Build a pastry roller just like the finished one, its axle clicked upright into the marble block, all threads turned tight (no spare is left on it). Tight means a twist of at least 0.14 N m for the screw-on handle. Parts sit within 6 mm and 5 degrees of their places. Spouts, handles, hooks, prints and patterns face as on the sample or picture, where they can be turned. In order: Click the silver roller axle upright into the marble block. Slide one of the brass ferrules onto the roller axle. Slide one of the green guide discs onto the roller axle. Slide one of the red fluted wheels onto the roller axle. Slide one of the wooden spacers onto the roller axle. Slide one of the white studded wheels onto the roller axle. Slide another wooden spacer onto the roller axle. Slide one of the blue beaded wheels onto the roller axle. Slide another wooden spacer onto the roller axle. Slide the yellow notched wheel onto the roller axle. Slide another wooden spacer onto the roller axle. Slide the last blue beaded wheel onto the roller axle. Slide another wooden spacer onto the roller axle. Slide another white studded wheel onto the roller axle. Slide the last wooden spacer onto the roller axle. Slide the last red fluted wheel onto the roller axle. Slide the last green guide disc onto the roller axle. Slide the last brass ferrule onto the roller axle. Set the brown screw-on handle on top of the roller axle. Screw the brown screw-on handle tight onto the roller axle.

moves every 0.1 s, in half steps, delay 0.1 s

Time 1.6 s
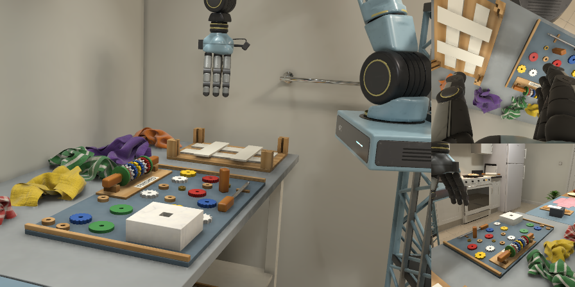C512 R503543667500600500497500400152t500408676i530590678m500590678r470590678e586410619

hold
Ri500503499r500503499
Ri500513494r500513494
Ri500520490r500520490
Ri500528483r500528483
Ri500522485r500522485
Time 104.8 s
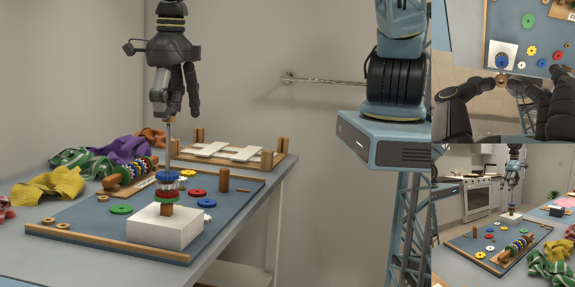C512 R476544518500600500524500597021t500473658i530601673m500518660r470600674e578422507

R498528502
R500532502497502494500
R500534500496500488500
R496540503495500478500
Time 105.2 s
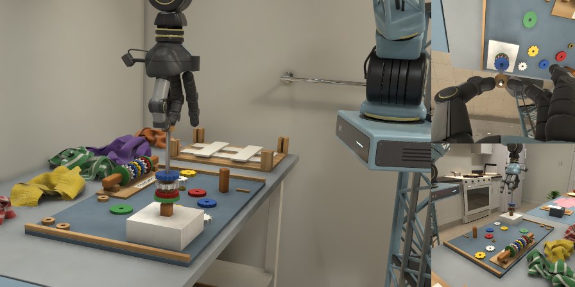C512 R476550518502600499524500597021t500473658i530601673m500518660r470600674e575424505

R496544501492500469500
R496548503491500465500e408558493
R496550503491500465500
R496548503489500465500
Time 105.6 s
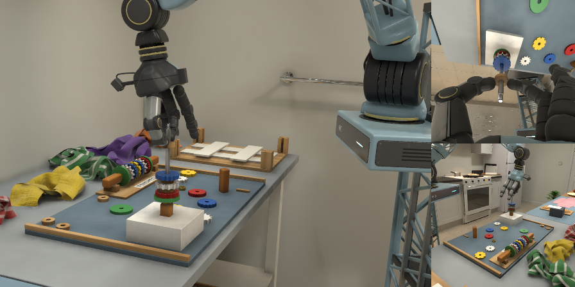C512 R476559518522597495524499597021t500473658i530601673m500517660r470600674e559433504

R496546503489500467500
R496538503492500473500
R498530500495500480500
R500524502496502488500
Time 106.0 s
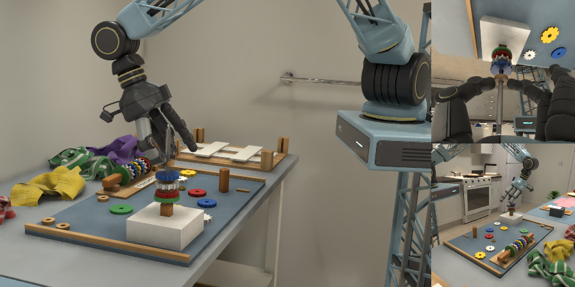C512 R475569518545588489524500597021t500473658i530601673m500517660r470600674e539448505

R500520502
R500510500
hold
Rt500504499m500494496
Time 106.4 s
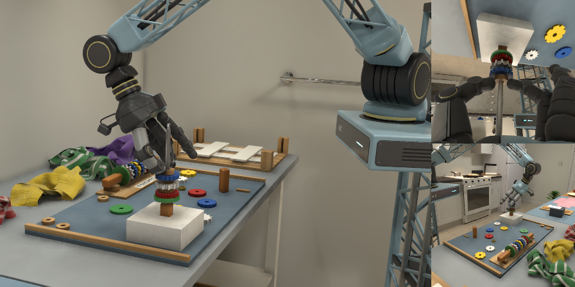C512 R475573518548587488524500597021t500473658i530601673m500517660r470600674e537450505

hold
Rt500503499m500495497
Rt500501500m500498500
R500498500t500500499m500500501
